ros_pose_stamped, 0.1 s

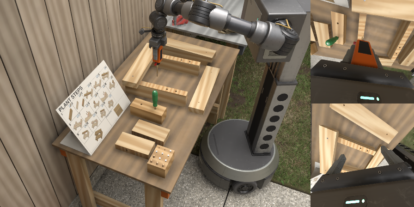R 426 -288 314, 0 0 -100, -97 -23 0, 106. L 602 30 305, 1 0 -100, -47 -88 0, 42. Base. Camera 679 1454 1338, -3 -71 -70, -100 5 0
right_pose: {position: {x: 0.4255, y: -0.2878, z: 0.3145}, orientation: {x: -0.784, y: 0.621, z: -0.002, w: 0.000}}
right_gripper: {position: 0.1057}
left_pose: {position: {x: 0.6018, y: 0.0303, z: 0.3053}, orientation: {x: -0.970, y: 0.244, z: -0.003, w: 0.000}}
left_gripper: {position: 0.0417}
base: {forward: 0.0000, left: 0.0000, turn_left: 0.000}

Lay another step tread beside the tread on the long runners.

right_pose: {position: {x: 0.4307, y: -0.2889, z: 0.3116}, orientation: {x: -0.784, y: 0.621, z: 0.001, w: -0.001}}
left_pose: {position: {x: 0.6068, y: 0.0294, z: 0.3025}, orientation: {x: -0.970, y: 0.244, z: 0.001, w: 0.000}}
left_gripper: {position: 0.0258}
base: {forward: -0.0016, left: 0.0000, turn_left: -0.007}
